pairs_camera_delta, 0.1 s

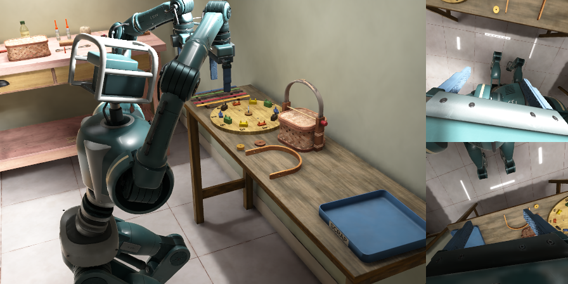R 22 -185 1379, 4 89 46, -32 -42 85, 110. L -91 -259 1552, 4 89 46, 32 42 -85, 110. Base. Camera 876, -4 -89 -46

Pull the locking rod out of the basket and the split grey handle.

R: position x=+0 y=+0 z=+0 | L: position x=+0 y=+0 z=+0 | base forward=+19 left=-33 turn_left=+2.3
